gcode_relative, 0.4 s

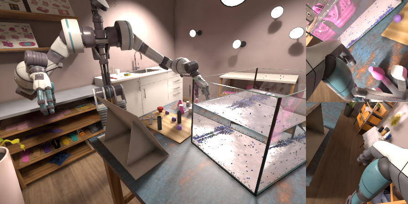R 448 -362 251, 0 0 -100, 100 0 0, 119, tips 21 -14 152, 30 130 154, 6 130 155. L 544 577 115, 0 17 -99, -100 5 0, 60, tips 22 -3 155, 22 -113 155, 8 -54 93. Camera 1261 -199 470, -84 42 -34, 47 88 -7

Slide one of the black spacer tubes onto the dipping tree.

T1 G91 G1 X-0.1 Y0.0 Z0.0
T2 G91 G1 X58.3 Y-65.8 Z8.1 A8.7 B-0.9 C-13.3 S45.4
T2 M100 (thumb) -0.3 -10.4 -0.3
T2 M100 (index) -0.4 13.1 0.3
